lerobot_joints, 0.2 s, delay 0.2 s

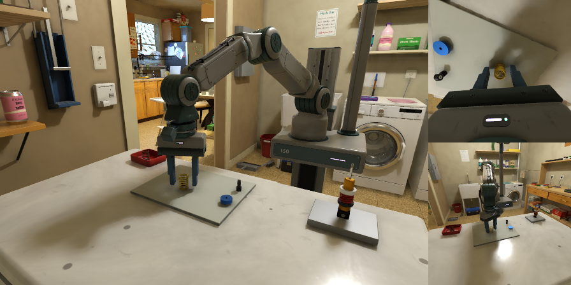R joints 22 55 11 61 -10 65 -36, 695 -193 32, 0 0 -100, 41 -91 0, 46. Torso joints 476. Camera 1136 150 307, -83 -48 -30, -50 87 0
{"j1.pos": 22.4, "j2.pos": 54.6, "j3.pos": 11.4, "j4.pos": 60.8, "j5.pos": -10.3, "j6.pos": 65.4, "j7.pos": -35.8, "grip.pos": 42, "t1.pos": 476.2}

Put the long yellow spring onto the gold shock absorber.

{"j1.pos": 22.4, "j2.pos": 54.6, "j3.pos": 11.3, "j4.pos": 60.8, "j5.pos": -10.3, "j6.pos": 65.3, "j7.pos": -35.8, "grip.pos": 5, "t1.pos": 476.2}
